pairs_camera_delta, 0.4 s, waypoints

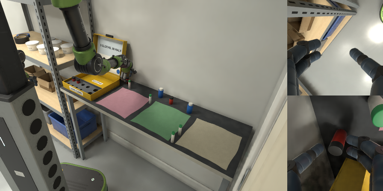R -117 -132 1428, -4 58 82, -60 64 -48, 39, tips 0 -29 146, 12 27 146, -12 27 146. L -695 -43 1212, 2 48 88, -7 88 -48, 50, tips 0 34 145, 12 -32 147, -12 -32 147. Base. Camera 718, 2 -84 -54

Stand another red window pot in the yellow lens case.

R: position x=+0 y=+1 z=+1 grip=-10 thumb thumb_x=+0 thumb_y=+5 thumb_z=+0 index index_x=+0 index_y=-5 index_z=+0 middle middle_x=+0 middle_y=-5 middle_z=+0 | L: position x=+0 y=+0 z=+0 grip=+1 thumb thumb_x=+0 thumb_y=+0 thumb_z=+0 index index_x=+0 index_y=+0 index_z=+0 middle middle_x=+0 middle_y=+0 middle_z=+0 | base forward=+0 left=+0 turn_left=+0.0
